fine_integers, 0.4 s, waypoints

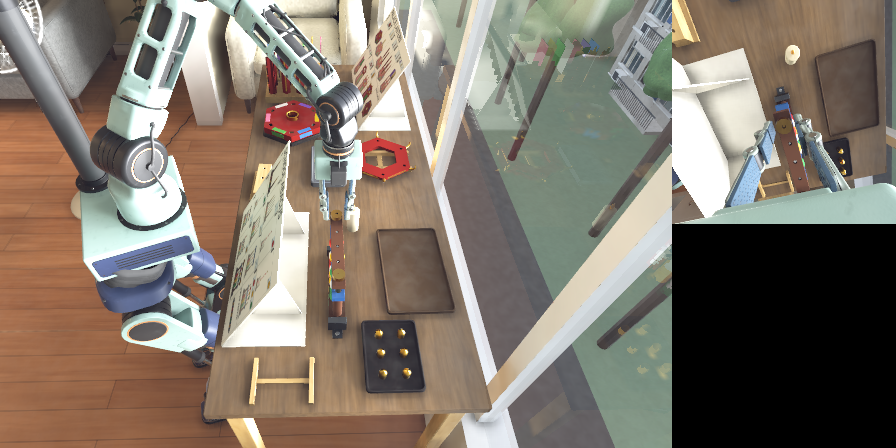R 416 -154 207, 0 0 -100, 93 -36 0, 35. Base. Camera 140 -758 921, 27 60 -75, 92 -39 2
41597,-15417,20701,25938,17724,82,3501,0,0,0

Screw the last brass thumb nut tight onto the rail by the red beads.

41619,-15410,20719,26001,17635,88,1302,-5,3,0
